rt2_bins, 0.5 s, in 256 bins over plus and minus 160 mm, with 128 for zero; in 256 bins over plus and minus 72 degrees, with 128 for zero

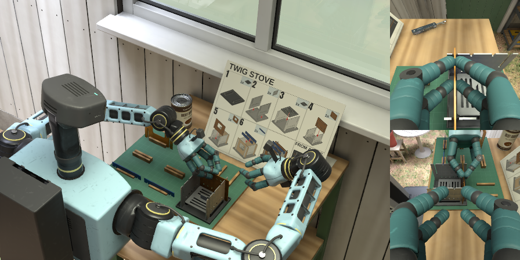R 424 -310 202, 0 82 -58, 100 0 0, 15, tips 19 -15 131, 19 16 131, -19 16 131, -19 -16 131. L 449 -179 113, -1 -84 -55, -100 1 0, 0, tips 19 6 130, 19 -7 130, -19 -7 131, -19 7 131. Base. Camera -690 -845 1415, 64 41 -65, 56 -83 2

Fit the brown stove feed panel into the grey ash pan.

0 128 128 128 128 128 128 222 128 128 128 128 128 128 128 128 128 128 128 128 128 128 128 128 128 128 222 128 134 129 128 122 129 128 121 129 128 135 129 128 128 128
